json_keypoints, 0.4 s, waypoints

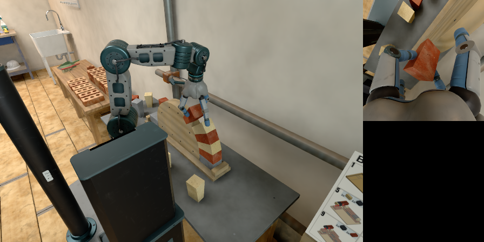R 64 -410 318, 12 -1 -99, -11 -99 -1, 51, tips 0 -34 156, 98 0 155, 0 36 157, -97 0 156. Base. Camera -572 113 821, 68 -48 -56, -61 -79 -7
{"arm": {"points": [48.8, -409.5, 437.4, 67.5, -375.2, 318.6, 59.9, -445.6, 318.2], "thumb": [0.0, -33.8, 156.1], "index": [97.8, 0.0, 155.4], "middle": [0.0, 36.0, 157.1], "ring": [-97.5, 0.0, 155.9]}, "base": [0.0, 0.0, 0.000]}

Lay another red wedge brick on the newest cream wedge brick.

{"arm": {"points": [52.5, -434.2, 427.1, 71.5, -406.5, 308.5, 68.9, -462.6, 308.3], "thumb": [0.0, -4.8, 143.1], "index": [97.4, 0.0, 155.6], "middle": [0.0, -9.1, 130.1], "ring": [-97.4, 0.0, 155.9]}}
